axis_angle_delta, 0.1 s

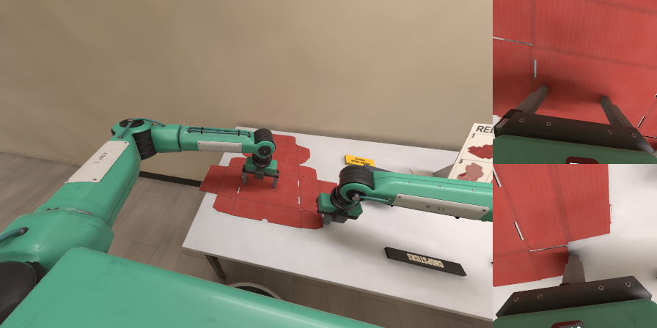R 436 -199 15, 0 0 -100, 1 -100 0, 0. L 549 50 15, 0 0 -100, 0 -100 0, 108. Base. Camera 131 15 552, 68 15 -72, 21 -98 0

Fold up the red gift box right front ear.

right position: 0.0 0.5 1.2; rotation: 0.97 0.15 0.16 0.5
left position: 0.0 0.0 -1.2; rotation: 0.19 0.96 0.20 0.2; gripper: 10.8
base: 0.0 0.0 0.0
